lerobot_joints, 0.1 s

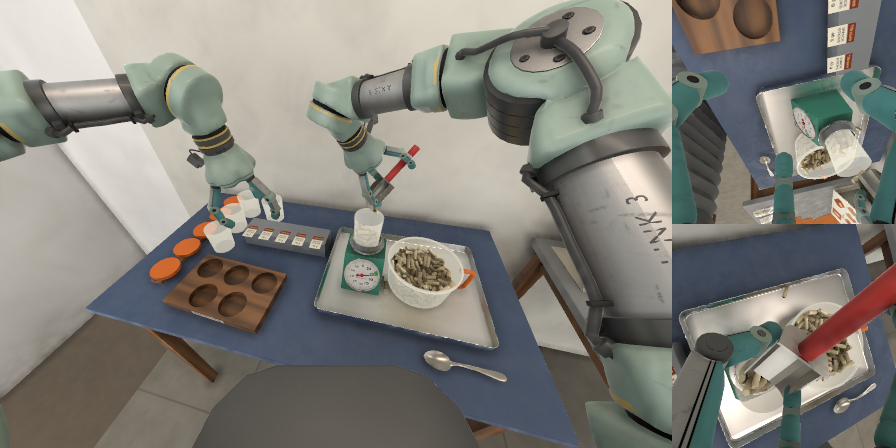R joints 124 1 -126 73 -115 106 -7, 623 -114 1085, 35 -51 -78, -84 -54 -2, 88, tips 0 -11 147, 67 41 145, -54 42 145. L joints 120 40 -107 99 -96 95 33, 514 185 1069, 10 -15 -98, 99 13 9, 96, tips 0 56 147, 48 -28 147, -49 -28 147. Torso joints 324. Base. Head 0 40. Camera 112 2 1368, 76 0 -65, 0 -100 0
{"right_j1.pos": 123.5, "right_j2.pos": 1.0, "right_j3.pos": -126.1, "right_j4.pos": 72.6, "right_j5.pos": -115.3, "right_j6.pos": 106.3, "right_j7.pos": -6.6, "right_grip.pos": 62, "right_thumb_x.pos": 0.0, "right_thumb_y.pos": -10.6, "right_thumb_z.pos": 147.1, "right_index_x.pos": 66.6, "right_index_y.pos": 40.9, "right_index_z.pos": 144.6, "right_middle_x.pos": -53.7, "right_middle_y.pos": 41.5, "right_middle_z.pos": 145.1, "left_j1.pos": 120.4, "left_j2.pos": 40.2, "left_j3.pos": -106.8, "left_j4.pos": 98.5, "left_j5.pos": -96.0, "left_j6.pos": 95.4, "left_j7.pos": 33.1, "left_grip.pos": 68, "left_thumb_x.pos": 0.0, "left_thumb_y.pos": 56.2, "left_thumb_z.pos": 146.5, "left_index_x.pos": 48.3, "left_index_y.pos": -28.0, "left_index_z.pos": 146.6, "left_middle_x.pos": -48.6, "left_middle_y.pos": -28.1, "left_middle_z.pos": 146.6, "t1.pos": 323.6, "forward.pos": 0.0, "left.pos": 0.0, "turn_left.pos": 0.0, "pan.pos": 0.0, "tilt.pos": 40.1}

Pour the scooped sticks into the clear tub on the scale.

{"right_j1.pos": 123.5, "right_j2.pos": 1.1, "right_j3.pos": -126.1, "right_j4.pos": 72.7, "right_j5.pos": -115.4, "right_j6.pos": 106.2, "right_j7.pos": -6.6, "right_grip.pos": 52, "right_thumb_x.pos": 0.0, "right_thumb_y.pos": 11.7, "right_thumb_z.pos": 133.4, "right_index_x.pos": 65.9, "right_index_y.pos": 30.9, "right_index_z.pos": 146.2, "right_middle_x.pos": -48.4, "right_middle_y.pos": 20.5, "right_middle_z.pos": 146.8, "left_j1.pos": 120.4, "left_j2.pos": 40.2, "left_j3.pos": -106.8, "left_j4.pos": 98.5, "left_j5.pos": -96.0, "left_j6.pos": 95.4, "left_j7.pos": 33.1, "left_grip.pos": 68, "left_thumb_x.pos": 0.0, "left_thumb_y.pos": 55.9, "left_thumb_z.pos": 146.4, "left_index_x.pos": 48.6, "left_index_y.pos": -28.2, "left_index_z.pos": 146.6, "left_middle_x.pos": -48.9, "left_middle_y.pos": -28.4, "left_middle_z.pos": 146.6, "t1.pos": 323.6, "forward.pos": 0.0, "left.pos": 0.1, "turn_left.pos": 0.0, "pan.pos": 0.1, "tilt.pos": 40.1}
